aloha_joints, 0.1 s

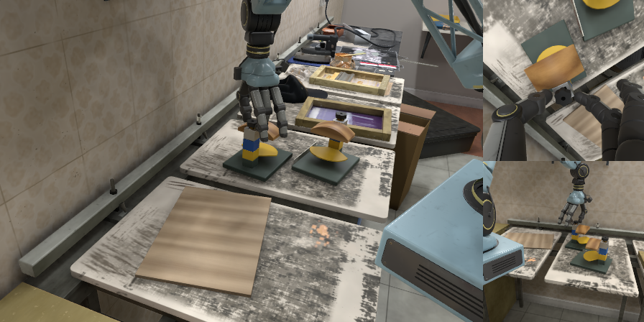R joints -36 36 -45 108 34 51 166, 686 44 163, 0 1 -100, -98 21 0, 39, tips 0 -33 176, 30 101 173, 0 30 178, -30 102 173. Torso joints 482. Camera -29 752 600, 63 -59 -49, -66 -75 4
[-0.623, 0.630, -0.779, 1.877, 0.597, 0.882, 2.890, 0.26, 0.000, -0.033, 0.176, 0.030, 0.101, 0.173, 0.000, 0.030, 0.178, -0.030, 0.102, 0.173, 0.482]

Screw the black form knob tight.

[-0.625, 0.630, -0.779, 1.877, 0.596, 0.882, 2.891, 0.28, 0.000, -0.034, 0.176, 0.030, 0.117, 0.163, 0.000, 0.033, 0.178, -0.030, 0.120, 0.161, 0.482]
